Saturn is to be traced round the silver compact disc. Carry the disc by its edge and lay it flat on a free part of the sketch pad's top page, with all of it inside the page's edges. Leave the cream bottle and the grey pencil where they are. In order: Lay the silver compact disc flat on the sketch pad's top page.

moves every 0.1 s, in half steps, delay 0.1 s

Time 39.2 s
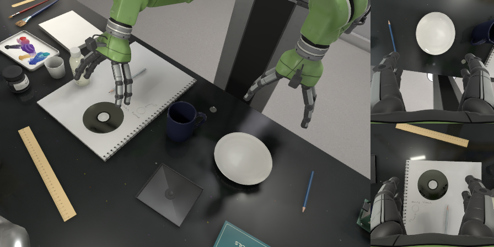C553 R459638378471586458418500557126t518426646i518574646m482574647r482426646e527595463 L571621359493599487413500550126t518574647i518426647m482426647r482574647e619591422

hold
hold
hold
hold
hold
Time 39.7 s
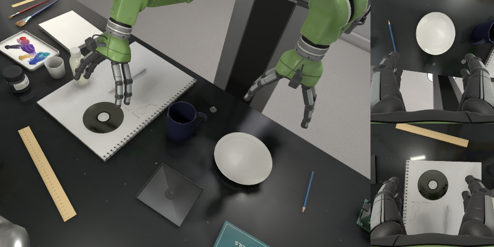C553 R459638378471586458418500557126t518426646i518574646m482574647r482426646e527595463 L571621359493599487413500550126t518574647i518426647m482426647r482574647e619591422

hold
hold
hold
hold
hold
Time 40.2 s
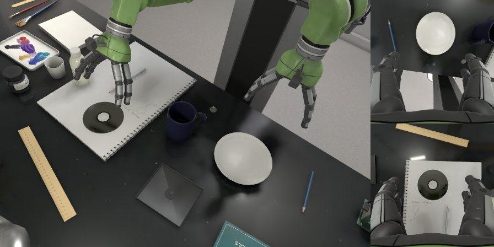C553 R459638378471586458418500557126t518426646i518574646m482574647r482426646e527595463 L571621359493599487413500550126t518574647i518426647m482426647r482574647e619591422

done
